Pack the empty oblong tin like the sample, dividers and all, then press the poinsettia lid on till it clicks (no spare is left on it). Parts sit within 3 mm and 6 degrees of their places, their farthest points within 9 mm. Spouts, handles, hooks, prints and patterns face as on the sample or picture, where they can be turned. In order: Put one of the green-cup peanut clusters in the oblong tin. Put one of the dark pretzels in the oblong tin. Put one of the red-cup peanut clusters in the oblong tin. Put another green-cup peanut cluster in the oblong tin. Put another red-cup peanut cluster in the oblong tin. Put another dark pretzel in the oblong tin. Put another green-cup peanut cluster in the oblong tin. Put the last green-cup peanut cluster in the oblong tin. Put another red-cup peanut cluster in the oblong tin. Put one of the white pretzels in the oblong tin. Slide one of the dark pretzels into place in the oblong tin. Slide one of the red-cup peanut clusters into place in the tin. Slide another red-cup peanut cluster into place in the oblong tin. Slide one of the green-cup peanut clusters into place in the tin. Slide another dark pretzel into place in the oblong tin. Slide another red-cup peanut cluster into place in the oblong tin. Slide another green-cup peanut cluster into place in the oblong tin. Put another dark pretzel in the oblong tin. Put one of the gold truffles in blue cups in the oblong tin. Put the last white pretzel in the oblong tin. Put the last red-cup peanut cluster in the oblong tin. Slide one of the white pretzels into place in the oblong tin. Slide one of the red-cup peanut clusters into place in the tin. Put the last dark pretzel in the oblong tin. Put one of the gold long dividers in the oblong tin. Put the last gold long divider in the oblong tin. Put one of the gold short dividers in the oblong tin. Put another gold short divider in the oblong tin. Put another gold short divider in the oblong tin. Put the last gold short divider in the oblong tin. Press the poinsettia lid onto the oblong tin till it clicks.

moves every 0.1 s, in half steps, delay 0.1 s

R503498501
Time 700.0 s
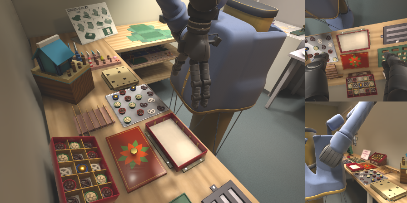C540 R532586371501600500531500405152t500408677i515590678m485590678e485486471

B497502500
B490507500
B480514500
B470520500
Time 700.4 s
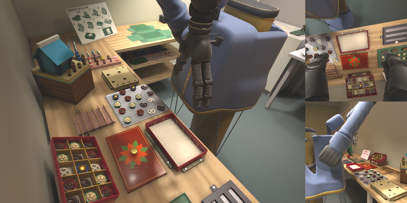C540 R534586371501600500531500405152t500408677i515590678m485590678e486486471

B461526500
B453531500
B448535501
B445537501
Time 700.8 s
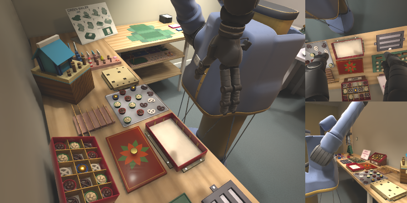C540 R555586365501600500531500405152t500408677i515590678m485590678e504485466

B444537500
B444537500
B448535500
B453532501
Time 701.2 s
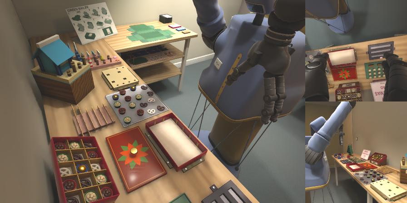C540 R579586358501600500531500405152t500408677i515590678m485590678e531486458

B460527501
B468521500
B479514500
B489507500
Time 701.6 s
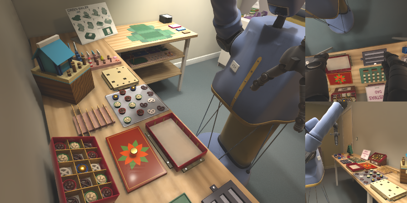C540 R600586351500600501531500405152t500408677i515590678m485590678e550486452

R498498504
hold
hold
hold
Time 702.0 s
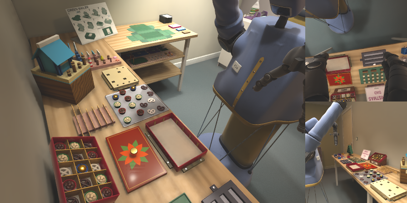C540 R601586351501600500531500405152t500408677i515590678m485590678e554486452

hold
hold
hold
Rt500502500i500498500m500498500
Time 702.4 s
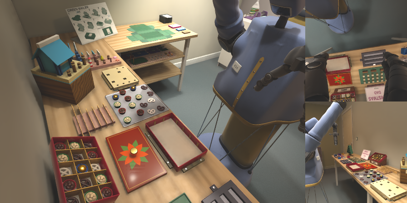C540 R602586351501600500531500405152t500408677i515590678m485590678e554486452

Rt500495497i500497500m500497500
Rt500512504i500482505m500482505
Rt500521507i500482505m500482505
Ri500482504m500482504
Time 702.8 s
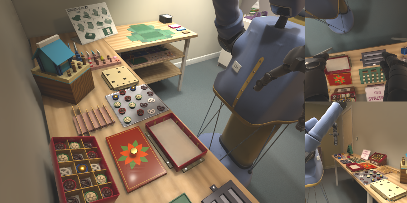C540 R601586351501600500531500405152t500409676i515584679m485584679e554486452

Rt500515504i500482503m500482503
Rt500509501i500482502m500482502
Rt500507501i500484501m500484501
Rt500507500i500488500m500488500
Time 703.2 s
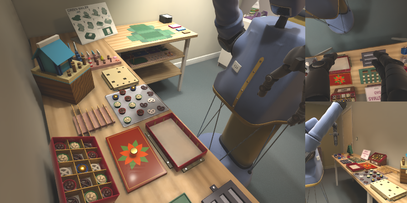C540 R601586351501600500531500405102t500433684i515558685m485558685e554486452

Rt500508500i500491499m500491499
Rt500507500i500493499m500493499
Rt500509499i500494498m500494498
Rt500509498i500494498m500494498
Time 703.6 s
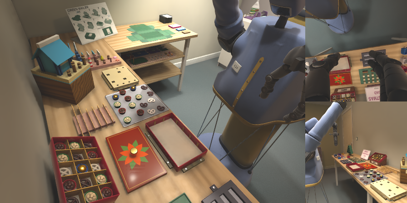C540 R601586351501600500531500405082t500442684i515546684m485546684e554486452

Rt500509498i500494498m500494498
R504498500t500510498i500494498m500494498
R506496501t500510498i500494498m500494498
Rt500510497i500495498m500495498
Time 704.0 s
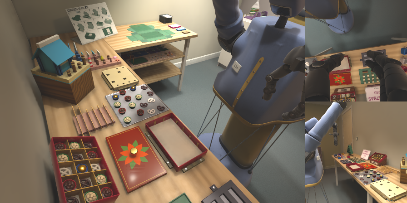C540 R602586351501600500531500405063t500454681i515539681m485539681e554486452

R503498501t500509497i500495498m500495498
Rt500507497i500496498m500496498
hold
R498500504
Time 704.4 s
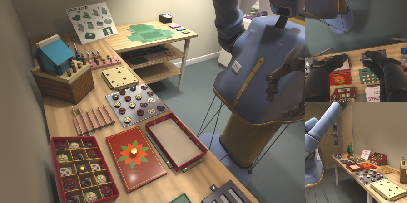C540 R602586351501600500531500405046t500465678i515533679m485533679e554486452

R489504509t500501499
R467514523500504500500
R439524542500506500500
R415532560500508500500e433518562
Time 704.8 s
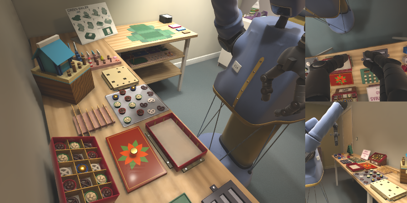C540 R597588355501600500529500404044t500466677i515532678m485532678e551486454

R404538569500508500500e431520573
R401540571499508503500
R401540568501508502500
R402540566501508502500
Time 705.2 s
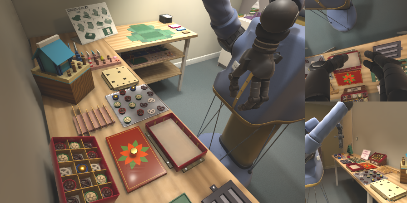C540 R577597369501600500524500403044t500466676i515532678m485532678e536491468

R400540567501508502500e444528579
R400540567501508502500e451526579
R401540568501510502500e454528580
R402540566501510502500e457530578
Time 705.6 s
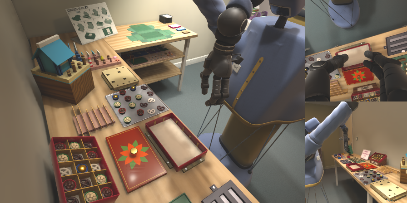C540 R558605381501600500519500402044t500466676i515532678m485532678e524497485

R400540567501508502500e462532577
R400540567501508502500e463532576
R401538568501508502500e468534575
R403538567501510502500e471532573
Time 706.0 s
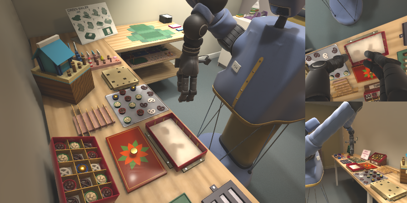C540 R537614396501600500513500401044t500466676i515532678m485532678e515504502

R402540566501510502500e494508568
R402540566500508504500e503500564
R402538566500508504500e495514563
R400540567501508502500e482532561
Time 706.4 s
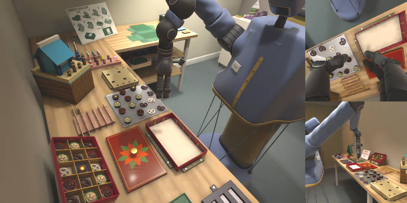C540 R513624412501600500506500400044t500466676i515532678m485532678e513507516

R398540568501508502500e480536558
R402540566501508502500e481538555
R409534561499508503500e485534547
R427526549500508504500
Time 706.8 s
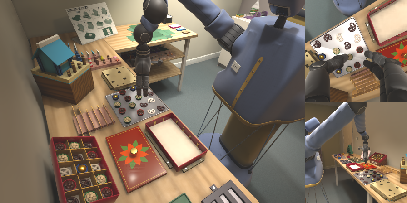C540 R495632425501600500500500400044t500466676i515532678m485532678e509514529

R456516531
R480508513501502502500
hold
hold
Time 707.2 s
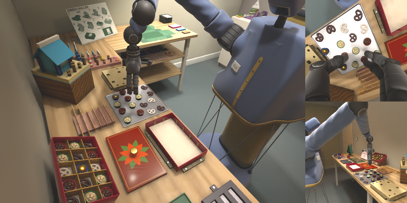C540 R483637433501600500496500400044t500466676i515532678m485532678e508518535

hold
hold
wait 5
R502496496
hold
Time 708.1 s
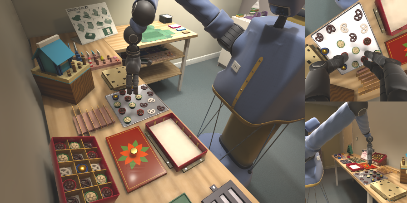C540 R483636433500600500496500400044t500466676i515532678m485532678e508518535

hold
hold
R500500500
R496506500
R490528499
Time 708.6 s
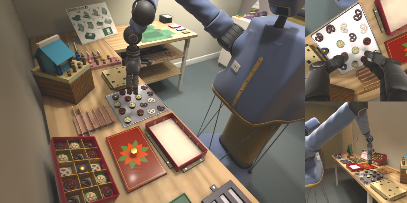C540 R483636433500600500496500400044t500466676i515532678m485532678e508518534

R487552499
R490574499e473542491
R497582499e473544491
R503580501e473546491
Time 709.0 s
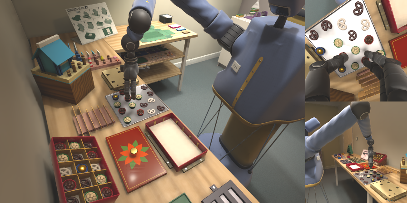C540 R481644433500600500496500400044t500466676i515532678m485532678e504524533

R503572498e474544493
R502554499
R502534499
R503516501
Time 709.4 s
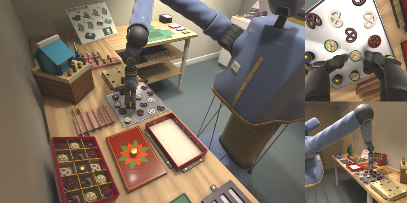C540 R481662433501600500496500400044t500466676i515532678m485532678e499531530

R503506501
hold
hold
hold
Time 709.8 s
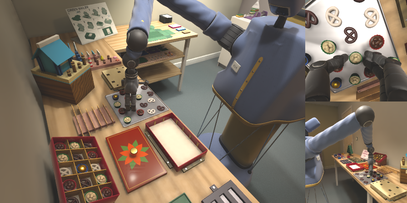C540 R481665433500600500496500400044t500466676i515532678m485532678e498533530

R502500499
hold
R502500499
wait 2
R503498501
R503494501
R503492501
R503490501
hold
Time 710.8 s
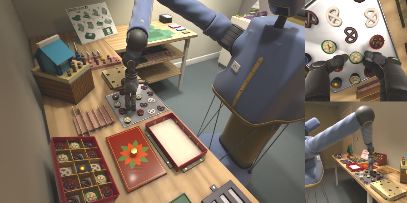C540 R481664433500600500496500400044t500466676i515532678m485532678e498533531

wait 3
R503498498
hold
R502498499
R502498499
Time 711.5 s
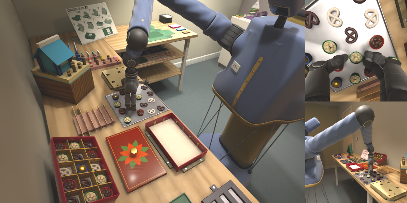C540 R481664433500600500496500400044t500466676i515532678m485532678e498533531

hold
Rt500504500i500496500m500496500
Rt500505500i500495500m500495500
Ri500495500m500495500
Rt500505500i500495500m500495500
Rt500505500i500495500m500495500
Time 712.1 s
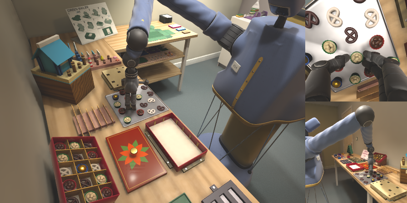C540 R481664433500600500496500400035t500470676i515528678m485528678e498533531

Rt500499500i500499500m500495500
Rt500502499i500498499m500498499
Rt500505498i500496498m500497498
R502496499t500507498m500498499
R502488499t500505499i500498500
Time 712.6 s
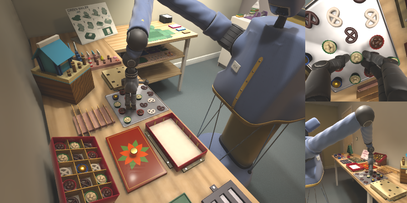C540 R481664433500600500496500400032t500471676i515526678m485525678e498533531

R502474499i500498500
R503448498e514474507
R505430497500498500500t500505499i500496499m500496499e522462508
R515436486500488500500
